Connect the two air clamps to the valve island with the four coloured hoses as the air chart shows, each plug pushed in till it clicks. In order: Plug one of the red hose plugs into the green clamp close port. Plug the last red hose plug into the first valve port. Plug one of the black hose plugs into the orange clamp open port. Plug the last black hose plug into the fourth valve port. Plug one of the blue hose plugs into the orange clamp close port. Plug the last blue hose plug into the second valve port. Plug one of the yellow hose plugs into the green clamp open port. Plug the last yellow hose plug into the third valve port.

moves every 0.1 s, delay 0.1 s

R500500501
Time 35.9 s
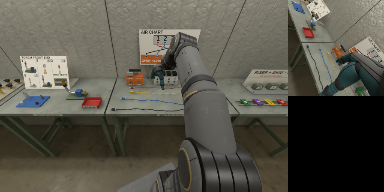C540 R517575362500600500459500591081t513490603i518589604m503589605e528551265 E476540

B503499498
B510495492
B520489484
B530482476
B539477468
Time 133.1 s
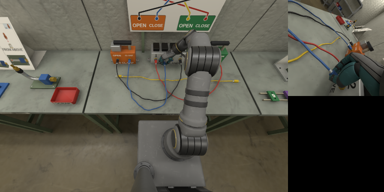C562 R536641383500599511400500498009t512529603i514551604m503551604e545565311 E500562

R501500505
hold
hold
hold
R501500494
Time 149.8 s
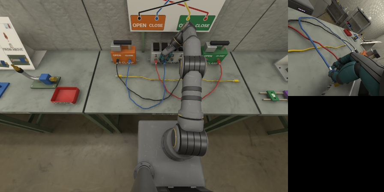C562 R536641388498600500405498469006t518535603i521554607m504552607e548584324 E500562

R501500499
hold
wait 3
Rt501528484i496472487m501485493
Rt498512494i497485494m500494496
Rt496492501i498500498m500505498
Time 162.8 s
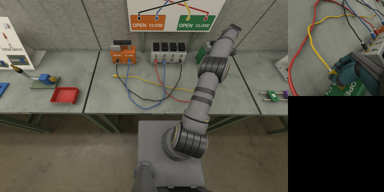C562 R607641383547587512413548494009t514530603i517552605m503551604e564580318 E500562

R500500504t500524488m501491496
hold
hold
hold
R500500493
R499500483
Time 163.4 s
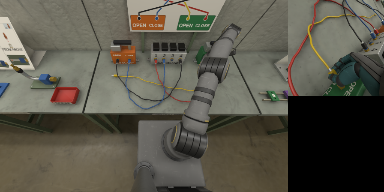C562 R607641383547587512413548494009t515530603i518552605m504551604e564580318 E500562

R499499477
R499499479
hold
R500500497
R500500503
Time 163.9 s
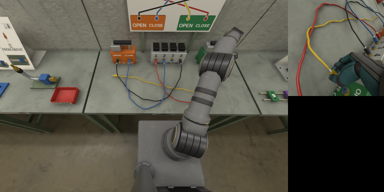C562 R607641376548587513413548494009t513530603i517552604m504552604e561572314 E500562

R500500506
hold
R500499503
hold
hold
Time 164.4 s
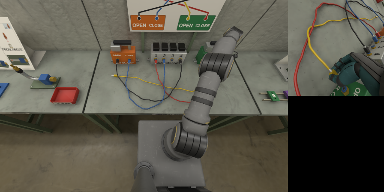C562 R607641378547587513413548494009t513530603i517552604m504552604e561574315 E500562

hold
R501501505496501500500
R501501509493503500500
R501502511
R500501510
R499500507
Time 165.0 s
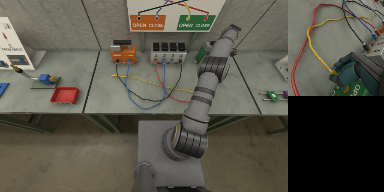C562 R607642380548588506413548494009t513530603i517552604m504552604e564581318 E500562

R500500506
R500500505
R500500504
R500500503
R500499503
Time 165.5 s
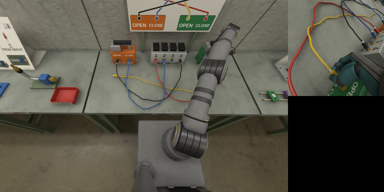C562 R607642383548588506413548494009t513530603i517552604m504552604e565584319 E500562

R500499504
R500499505
R500500505
R500500504500500500500
Rt500524488i499482492
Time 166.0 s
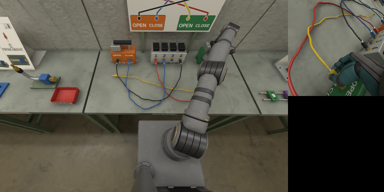C562 R607642384548588505412548493009t514531603i518552605m504552604e566587320 E500562

hold
hold
R500500494t500525488m500490495
R500500484
R500500479
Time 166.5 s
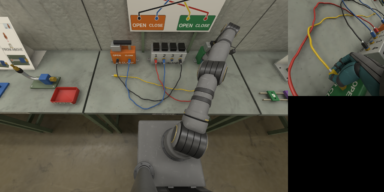C562 R607642381548588506412548494009t512530603i517552604m504552604e565583318 E500562

R499499479
hold
R500499496
R500500503
R500500506
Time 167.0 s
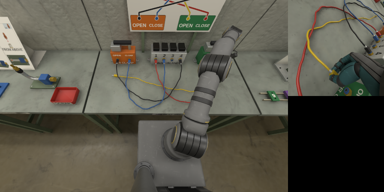C562 R607642377548588506412548494009t511530603i517551604m504552604e562577316 E500562

Rt504525488
R500500503
hold
hold
hold
R500499503501503500500
